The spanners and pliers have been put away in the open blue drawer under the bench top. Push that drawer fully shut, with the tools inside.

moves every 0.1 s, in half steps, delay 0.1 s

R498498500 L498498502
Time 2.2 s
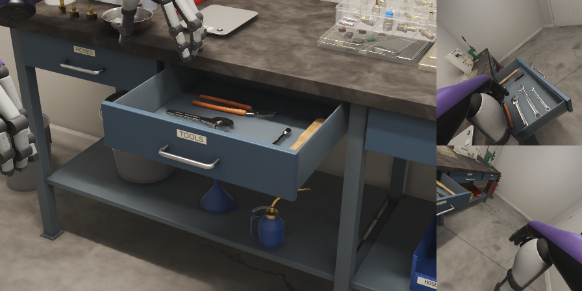C530 R395651520500600500587500451168t526482716i537682718m507683719r478684713l451681680e307584430 L457667675500600501413500549168t526518716i537318718m507317719r478316713l451319680e344657751

L501498486500498498500
L507496465499496496500
L514496442499494494500
L520494424500492492500
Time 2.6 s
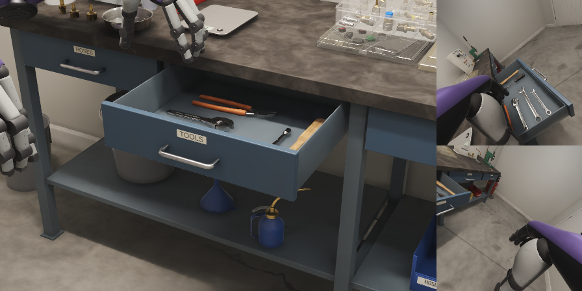C530 R395651520500600500587500451168t526482716i537682718m507683719r478684713l451681680e307584430 L459667670501600501412501547168t526519716i537318718m507317719r478316713l451319680e345657750

L523494411500490490500
L521494400497490485500
L520496394495490483500e558522437
L519498391493488482500
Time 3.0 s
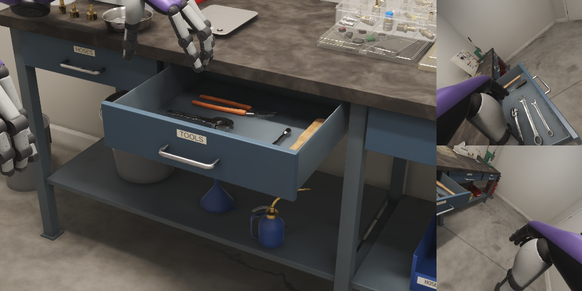C530 R395651520500600500587500451168t526482716i537682718m507683719r478684713l451681680e307584430 L465667650507600504408505539168t526519716i537318718m507317719r478316713l451319680e358653745

L518504391493488482500
L517508391493490482500
L515510391493488482500
L513512390493488482500
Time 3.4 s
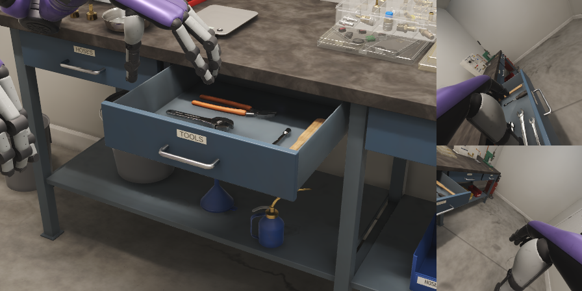C530 R395651520500600500587500451168t526482716i537682718m507683719r478684713l451681680e307584430 L470669627517598505405515528168t526519716i537318718m507317719r478316713l451319680e370659729

L511518390495488483500
L511524390496486481500
L508530391496484481500
L506536393498484481500
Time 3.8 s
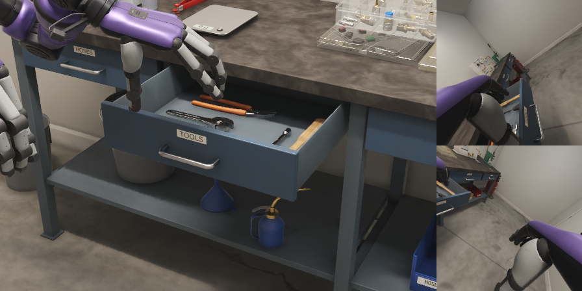C530 R395651520500600500587500451168t526482716i537682718m507683719r478684713l451681680e307584430 L474673604528596507405527514168t526519716i537318718m507317719r478316713l451319680e376670706

L507542395498484481500
L509550398498484479500
L510558404498482479500e485534395
L513564409497480477500e483528396
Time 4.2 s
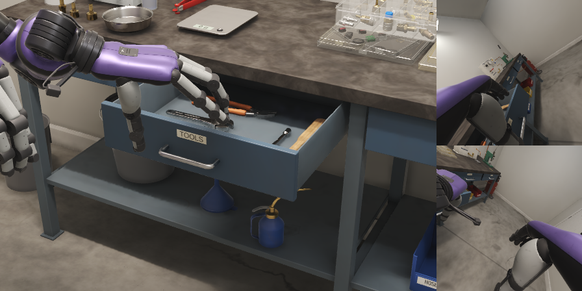C530 R395651520500600500587500451168t526482716i537682718m507683719r478684713l451681680e307584430 L478683582539591512408540500168t526519716i537318718m507317719r478316713l451319680e375679681

L518570416497480477500e478524397
L521578421497480477500e477520395
L527582430499480477500e481512396
L531586441499480477500e483504396
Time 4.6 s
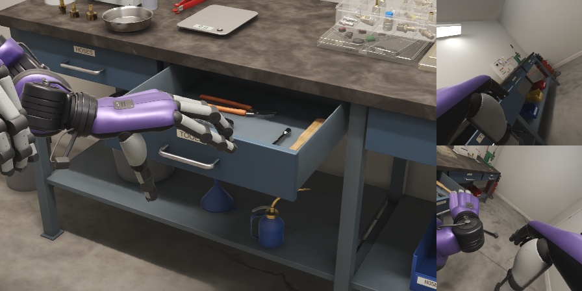C530 R395651520500600500587500451168t526482716i537682718m507683719r478684713l451681680e307584430 L484698565551584520418554483168t526519716i537318718m507317719r478316713l451319680e371684659

L534580454497482477500e487494403
L537572469496484479500e492486409
L539566478497486483500e498478410
L541562488497488487500e503472415
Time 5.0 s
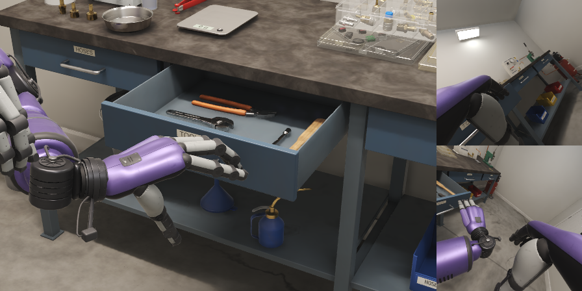C530 R395651520500600500587500451168t526482716i537682718m507683719r478684713l451681680e307584430 L493714557560574531432567470168t526519716i537318718m507317719r478316713l451319680e368684637

L544556497496490489500
L539540516497494493500
L532522533
L529508547496504501500
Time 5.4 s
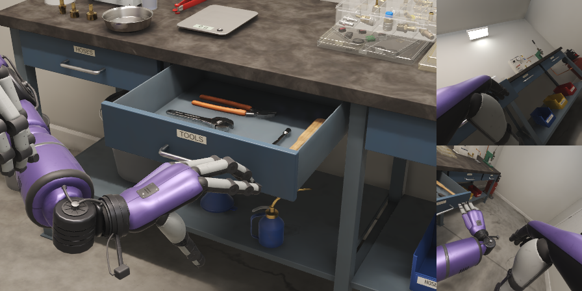C530 R395652520500600500587500451168t526482716i537682718m507683719r478684713l451681680e307584430 L502725558563569537441573464168t526519716i537318718m507317719r478316713l451319680e369678622

R497498504 L529500555
L536500571
L549504590r497493499
L556504602r496490498
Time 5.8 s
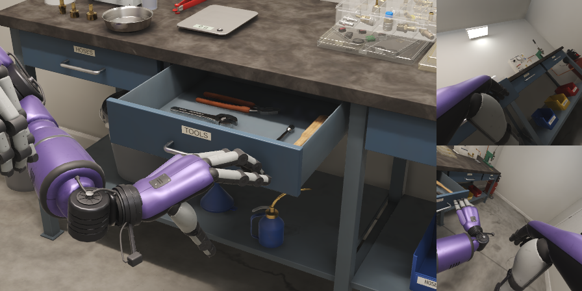C530 R395651520500600500587500451168t526482716i537682718m507683719r478684713l451681680e307584430 L508725569564568536441573465168t526519716i537318718m507317719r481323714l451319680e371680630

L558502604r495490498e529492557
L555502601r495489498e529488555
L553500599r495489498
L553500601r496488498
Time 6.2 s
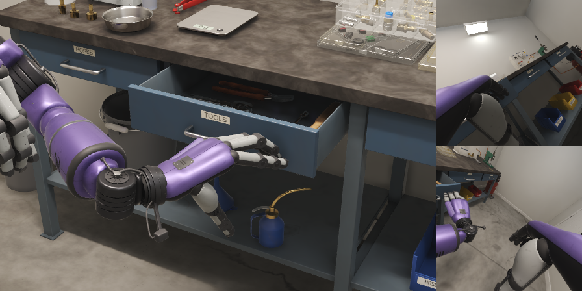C530 R395651520500600500587500451168t526482716i537682718m507683719r478684713l451681680e307584430 L519725588563569535441573465168t526519716i537318718m507317719r479320714l451319680e375680645

L555498601r496489497
L555498601r496488497
L553498601
L551498598r497488497e526478534
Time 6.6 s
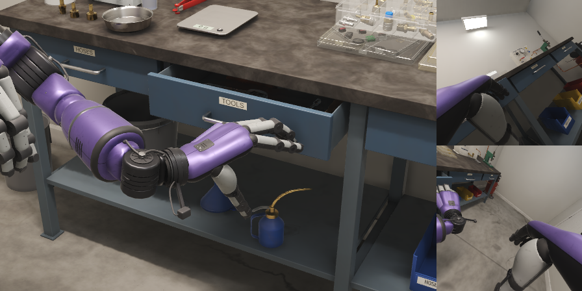C530 R395651520500600500587500451168t526482716i537682718m507683719r478684713l451681680e307584430 L530726607563569535440572465168t526519716i537318718m507317719r478318713l451319680e378679657

L548498594
L541496580
L532496564r497488496
L521496545
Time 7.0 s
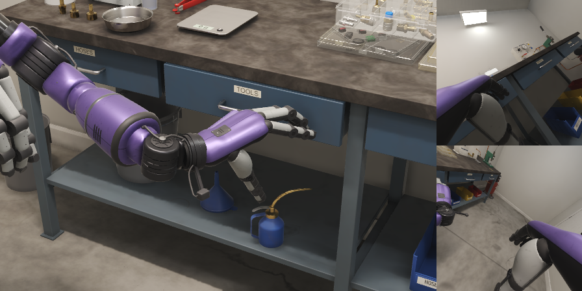C530 R395652520500600500587500451168t526482716i537682718m507683719r478684713l451681680e307584430 L539726623563570535440572464168t526519716i537318718m507317719r477317713l451319680e381676667

L515496534r498488496
L512496529
L514498531
L514498531
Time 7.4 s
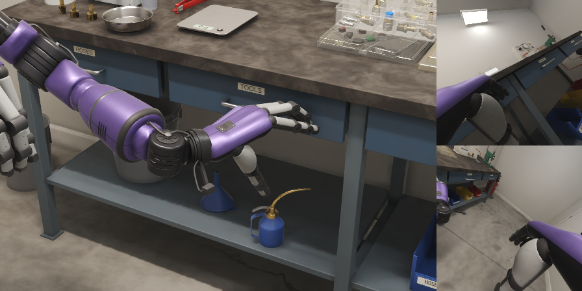C530 R395651520500600500587500451168t526482716i537682718m507683719r478684713l451681680e307584430 L541725627564569535441573465168t526519716i537318718m507317719r480320713l451319680e381675670

Lr494483496
Lr493481496
Lr492479495
Lr492478495
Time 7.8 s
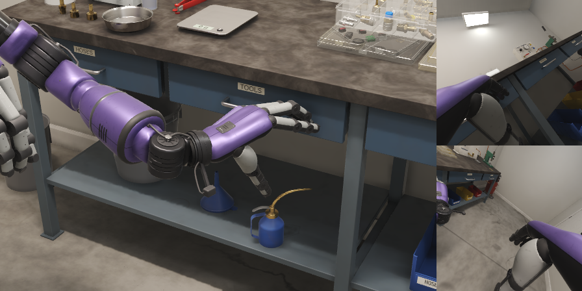C530 R395651520500600500587500451168t526482716i537682718m507683719r478684713l451681680e307584430 L542725627565567536442574466168t526519716i537318718m507317719r481323714l451319680e381675669

L505500515r491476494
L496500499r491475494
L481498474r491476493
L464494446e502500453
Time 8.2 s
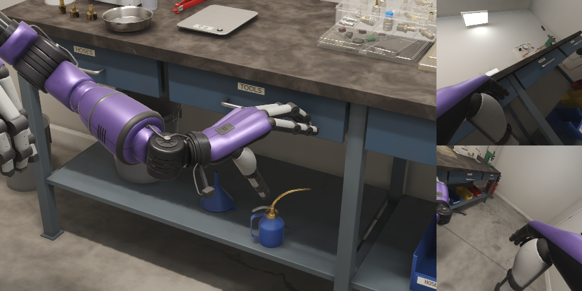C530 R395652520500600500587500451168t526482716i537682718m507683719r478684713l451681680e307584430 L540726625564568536441573465168t526519716i537318718m507317719r476311712l451319680e381676668

L451496420r499498499e499502438
L447498409r505514504e496506423
L452500418r506517505e496504422
L459500432r505513503
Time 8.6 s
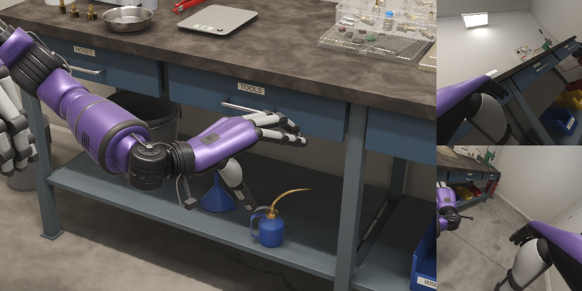C530 R395652520500600500587500451168t526482716i537682718m507683719r478684713l451681680e307584430 L531726608563570534441572464168t526519716i537318718m507317719r475307710l451319680e379678662

L469498451
L480498469r501502501
L491498484
hold
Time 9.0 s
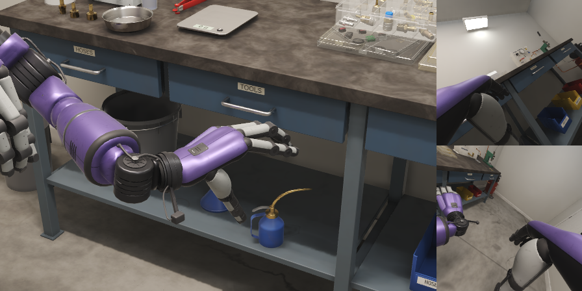C530 R395651520500600500587500451168t526482716i537682718m507683719r478684713l451681680e307584430 L525726599563569535441572464168t526519716i537318718m507317719r478316713l451319680e377679654

hold
hold
hold
hold
L496496501
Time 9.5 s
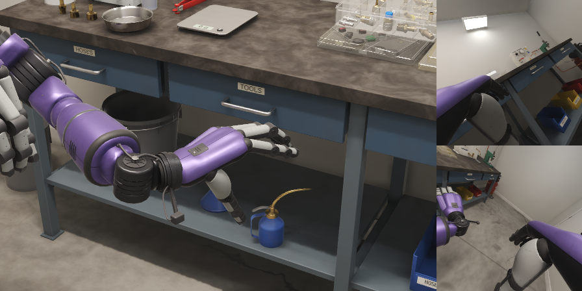C530 R395651520500600500587500451168t526482716i537682718m507683719r478684713l451681680e307584430 L525726599563570534440571464168t526519716i537318718m507317719r478316713l451319680e377679654

hold
hold
L498496502
hold
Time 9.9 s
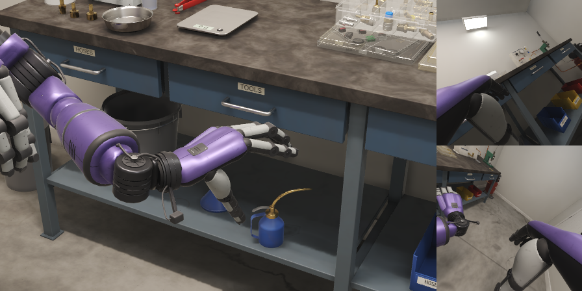C530 R395651520500600500587500451168t526482716i537682718m507683719r478684713l451681680e307584430 L525726599563570534440571464168t526519716i537318718m507317719r478316713l451319680e377679654

hold
hold
hold
hold
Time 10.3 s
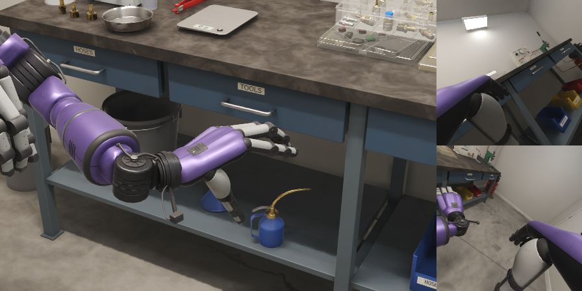C530 R395651520500600500587500451168t526482716i537682718m507683719r478684713l451681680e307584430 L525725599563570534440571464168t526519716i537318718m507317719r478316713l451319680e377679654

hold
hold
hold
hold
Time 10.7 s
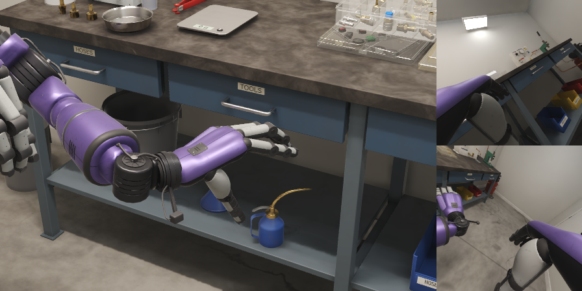C530 R395652520500600500587500451168t526482716i537682718m507683719r478684713l451681680e307584430 L525725599563570534440571464168t526519716i537318718m507317719r478316713l451319680e377679654

done
